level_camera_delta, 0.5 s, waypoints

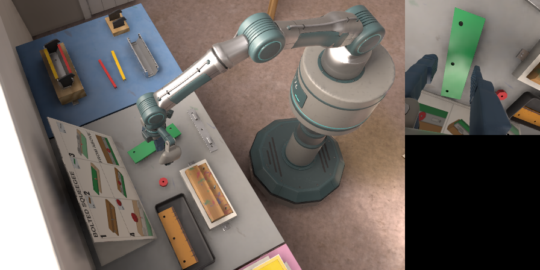R -141 1212 596, 0 100 0, 61 0 -79, 67. Base. Camera 2111, 1 88 47, 100 -1 0

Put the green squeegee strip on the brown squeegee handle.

R496527503 B500500500
